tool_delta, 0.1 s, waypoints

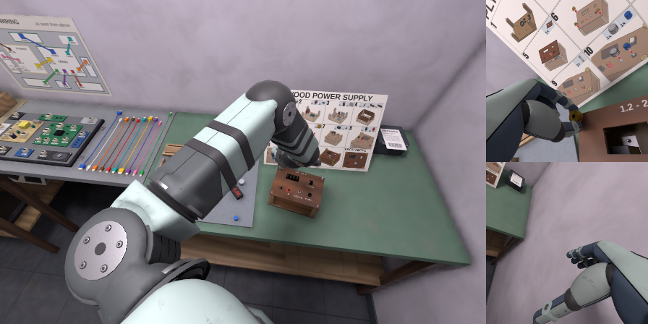R 520 215 -184, 0 100 0, 69 0 73, 81, tips 13 -10 103, 18 89 104, 3 90 105, -11 90 102. L 134 670 512, -2 100 3, 17 3 -98, 4, tips 10 -27 105, 18 -50 106, 6 -38 59, -9 -35 52. Base. Head 43 52. Camera 764, 0 79 62, 100 0 0

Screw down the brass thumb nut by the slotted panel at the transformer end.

R500501500500500500500 L500500500499500499496t501487497i500513496m500500499r500500499 B500500500 E497500
